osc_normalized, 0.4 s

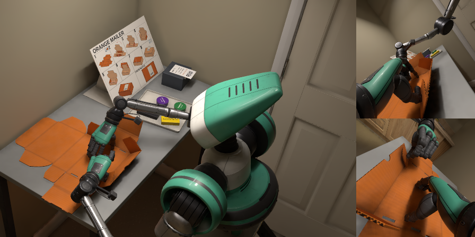R 561 -41 816, 2 2 -100, 0 100 2, 88, tips 15 -5 124, 21 98 125, 4 98 125, -12 99 122, -28 99 105. L 478 36 856, 15 -66 -73, -16 72 -68, 27, tips 15 -18 106, 16 -76 107, 6 -44 74, -10 -40 66, -21 -39 60. Base. Camera -243 1056 2158, 32 -70 -64, -86 -50 12

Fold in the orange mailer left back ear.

[0.000, 0.000, 0.000, 0.000, 0.000, 0.000, -0.96, 0.000, 0.000, 0.000, 0.000, 0.000, 0.000, 0.000, 0.009, -0.004, 0.000, 0.000, 0.000, 0.000, 0.000, 0.000, 0.197, 0.359, 0.148, 0.130, 0.055, 0.207, 0.42, 0.005, -0.001, 0.000, 0.000, 0.000, 0.000, 0.000, 0.000, 0.000, 0.000, 0.000, 0.000, 0.000, 0.000, 0.000, 0.000, 0.000, 0.000]
